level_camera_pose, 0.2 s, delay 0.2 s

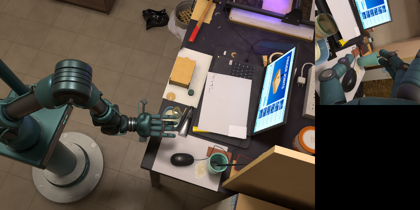R 52 1159 387, 99 13 1, 12 -93 -34, 53, tips 0 -39 145, 35 102 130, 12 32 147, -12 32 147, -35 102 130. Camera 1296, 0 92 38, 100 0 0
R513790347599513501512407466053t500500500i500500500m500500500r500500500l500500500

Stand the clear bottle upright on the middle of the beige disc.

R512791349599513503513411456049t500503500i500501499m500501500r500501500l500501499
